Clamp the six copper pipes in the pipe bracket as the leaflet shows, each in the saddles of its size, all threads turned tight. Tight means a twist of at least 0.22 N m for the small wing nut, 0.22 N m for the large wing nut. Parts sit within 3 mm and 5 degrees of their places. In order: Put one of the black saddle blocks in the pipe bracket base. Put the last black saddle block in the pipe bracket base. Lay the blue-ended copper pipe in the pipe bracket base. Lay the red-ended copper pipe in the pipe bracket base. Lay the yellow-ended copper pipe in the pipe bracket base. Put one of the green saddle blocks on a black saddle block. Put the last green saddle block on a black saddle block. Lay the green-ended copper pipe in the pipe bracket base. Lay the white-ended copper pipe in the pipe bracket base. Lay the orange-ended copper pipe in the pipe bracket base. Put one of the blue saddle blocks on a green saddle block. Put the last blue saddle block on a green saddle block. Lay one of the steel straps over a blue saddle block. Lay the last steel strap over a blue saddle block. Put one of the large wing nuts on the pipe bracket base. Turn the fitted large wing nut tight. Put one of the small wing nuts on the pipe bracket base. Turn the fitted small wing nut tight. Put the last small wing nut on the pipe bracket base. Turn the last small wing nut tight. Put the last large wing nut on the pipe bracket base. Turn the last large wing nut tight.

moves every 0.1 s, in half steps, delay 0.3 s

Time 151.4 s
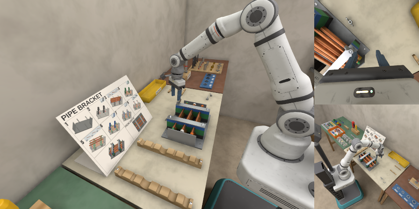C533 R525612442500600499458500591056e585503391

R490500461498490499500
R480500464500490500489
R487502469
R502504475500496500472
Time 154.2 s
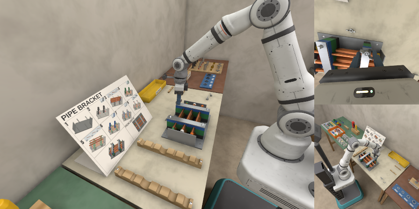C533 R527613429500600500520500598035e587499384

hold
R501478498
R497460497500502500506
R479448487502512501500
R457454474500522500515
R431476463500532500500
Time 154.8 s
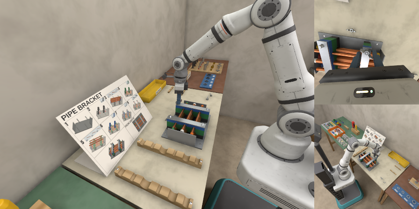C533 R527611429500600500521500598035e588499384

R422506457500536500510
R429548462500532500500
R446580469500524500500
R470598483499514502500
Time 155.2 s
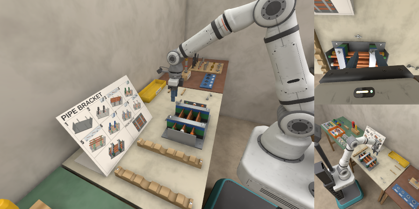C533 R517604424500600500536500593054e587498381

R488596493499506502500
R500574500
R500550500
R500524500
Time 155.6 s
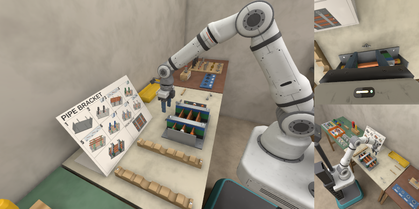C533 R508619419500600500550500587054e576505382

hold
hold
hold
hold
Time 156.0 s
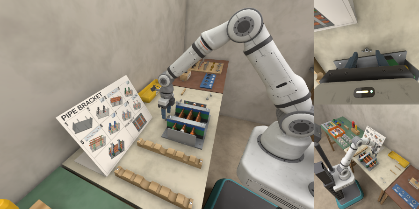C533 R508628418500600500550500587054e571509385

R502510501500498500500
R502522501500496500500
R502532501
R500532500
R500526500
R500518500
